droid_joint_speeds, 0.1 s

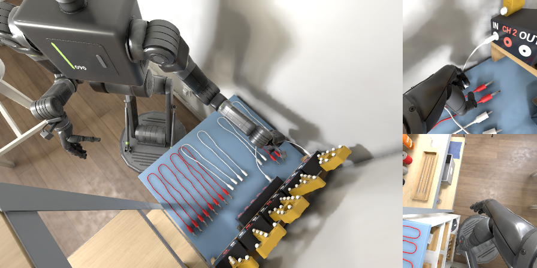R joints -15 8 -19 140 5 -100 90, 263 -88 122, 4 69 -72, 53 -62 -57, 96, tips 15 -12 123, 21 106 124, 4 106 125, -13 107 122, -28 104 102. L joints -10 23 52 87 -14 -80 92, 138 726 33, 21 21 -96, 70 -72 0, 8, tips 17 -31 106, 18 -64 108, 7 -43 74, -10 -40 66, -22 -39 60. Torso joints 363. Base. Camera 449 380 940, -35 -1 -94, -11 99 3

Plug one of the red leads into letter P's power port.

[0.00, 0.00, 0.00, 0.00, 0.00, 0.00, 0.00, 0.00, 0.000, 0.000, 0.000, 0.000, 0.000, 0.000, 0.000, 0.000, 0.000, 0.000, 0.000, 0.000, 0.000, 0.000, 0.000, 0.00, 0.00, 0.00, 0.00, -0.01, -0.03, 0.00, 0.91, 0.000, 0.000, 0.000, 0.000, 0.000, 0.000, 0.000, 0.000, 0.000, 0.000, 0.000, 0.000, 0.000, 0.000, 0.000, 0.000, 0.000, 0.000, 0.00]
